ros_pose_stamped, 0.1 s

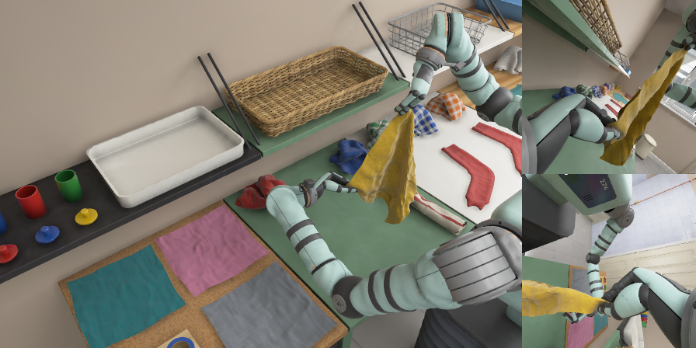R 439 -16 431, 34 29 -89, -60 80 4, 0, tips 11 32 105, 16 41 105, 2 38 105. L 469 87 222, -71 -69 -18, -70 72 1, 0, tips 12 -33 105, 20 -37 104, 3 -38 104. Base. Camera -129 776 1028, 63 -43 -65, -58 -81 -4
right_pose: {position: {x: 0.4389, y: -0.0156, z: 0.4309}, orientation: {x: -0.305, y: 0.924, z: 0.090, w: 0.212}}
right_gripper: {position: 0.0000}
right_thumb: {thumb_x: 0.0109, thumb_y: 0.0324, thumb_z: 0.1046}
right_index: {index_x: 0.0162, index_y: 0.0407, index_z: 0.1049}
right_middle: {middle_x: 0.0023, middle_y: 0.0381, middle_z: 0.1049}
left_pose: {position: {x: 0.4686, y: 0.0869, z: 0.2216}, orientation: {x: 0.291, y: -0.709, z: 0.239, w: 0.596}}
left_gripper: {position: 0.0000}
left_thumb: {thumb_x: 0.0122, thumb_y: -0.0325, thumb_z: 0.1054}
left_index: {index_x: 0.0204, index_y: -0.0374, index_z: 0.1038}
left_middle: {middle_x: 0.0025, middle_y: -0.0385, middle_z: 0.1044}
base: {forward: 0.0000, left: 0.0000, turn_left: 0.000}

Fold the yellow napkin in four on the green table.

right_pose: {position: {x: 0.4396, y: -0.0194, z: 0.4271}, orientation: {x: -0.242, y: 0.949, z: 0.064, w: 0.192}}
right_gripper: {position: 0.0004}
right_thumb: {thumb_x: 0.0142, thumb_y: 0.0480, thumb_z: 0.0989}
right_index: {index_x: 0.0161, index_y: 0.0317, index_z: 0.1013}
right_middle: {middle_x: 0.0036, middle_y: 0.0338, middle_z: 0.1026}
left_pose: {position: {x: 0.4692, y: 0.0930, z: 0.2256}, orientation: {x: 0.309, y: -0.714, z: 0.249, w: 0.577}}
left_thumb: {thumb_x: 0.0142, thumb_y: -0.0513, thumb_z: 0.0982}
left_index: {index_x: 0.0167, index_y: -0.0306, index_z: 0.1000}
left_middle: {middle_x: 0.0035, middle_y: -0.0346, middle_z: 0.1023}
base: {forward: -0.0001, left: 0.0000, turn_left: 0.000}
